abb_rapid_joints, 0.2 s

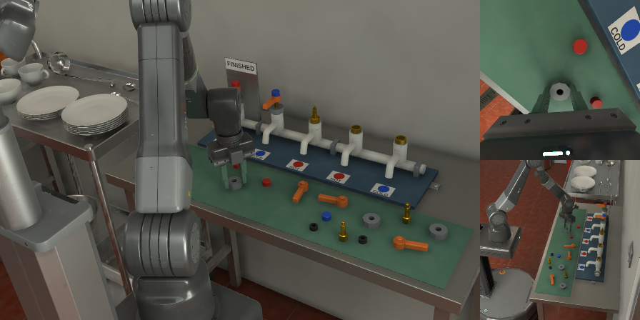R joints -29 45 96 0 39 -28, 489 165 16, -1 0 -100, 83 -55 -1, 38. Torso joints 452. Base. Camera -482 -611 894, 66 51 -55, 56 -82 -9
MoveAbsJ [-29.0,44.5,96.2,0.3,39.5,-27.6], vmax, fine, tool0;
g_MoveTo 37.9;
Set_torso [451.7];
Set_base [0.0,0.0,0.0];

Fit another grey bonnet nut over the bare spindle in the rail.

MoveAbsJ [-28.4,42.5,94.9,0.3,42.8,-29.2], vmax, fine, tool0;
g_MoveTo 29.6;
Set_base [-0.2,0.0,0.0];
